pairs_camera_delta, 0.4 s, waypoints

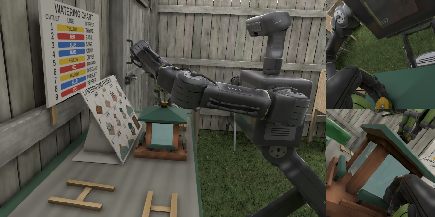R 12 108 1149, -28 91 -30, -32 -38 -87, 25, tips 16 20 107, 16 75 107, 6 43 74, -10 41 66, -21 39 60. L 8 -26 1006, -5 96 26, -89 8 -46, 24, tips 13 -24 124, 24 -63 126, 5 -63 126, -10 -43 56, -22 -42 51. Base. Camera 1271, 4 -96 -26

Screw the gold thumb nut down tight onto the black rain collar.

R: position x=+1 y=+9 z=+4 rotation rx=+1.0 ry=+0.1 rz=-1.0 grip=-15 index index_x=+1 index_y=-10 index_z=+0 middle middle_x=+0 middle_y=+0 middle_z=+0 little little_x=+0 little_y=+0 little_z=+0 | L: position x=-1 y=+1 z=-1 rotation rx=-0.4 ry=-0.3 rz=-0.3 grip=+18 thumb thumb_x=+1 thumb_y=+4 thumb_z=+0 index index_x=+0 index_y=-11 index_z=+0 middle middle_x=+1 middle_y=-14 middle_z=-1 ring ring_x=+0 ring_y=+1 ring_z=+3 little little_x=+0 little_y=+1 little_z=+3 | base forward=+0 left=+0 turn_left=+0.0
